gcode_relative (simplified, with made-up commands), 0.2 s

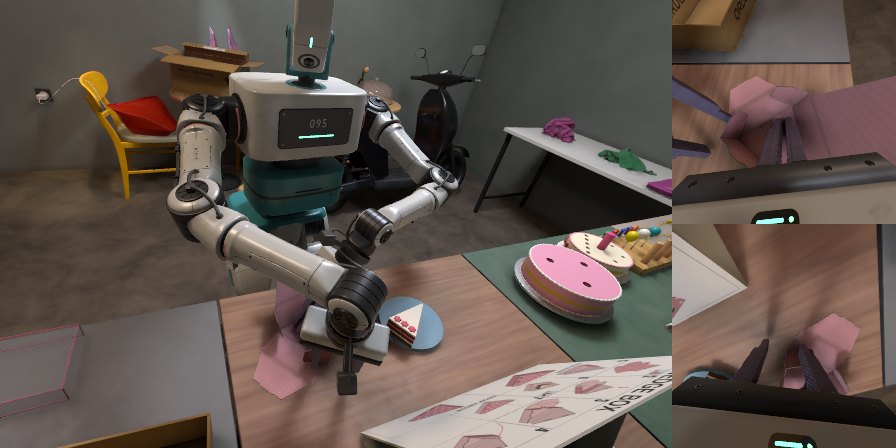R 563 -158 32, -21 14 -97, -67 -74 4, 56. L 446 -165 18, 5 -58 -81, -100 -6 -2, 8. Base. Camera 822 -403 581, -67 50 -55, 52 84 14

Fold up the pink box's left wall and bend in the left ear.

T1 G91 G1 X-15.3 Y14.7 Z-0.3 A2.8 B1.6 C-0.2 S55.6
T2 G91 G1 X0.0 Y0.0 Z0.0 A0.0 B0.0 C0.0 S9.0
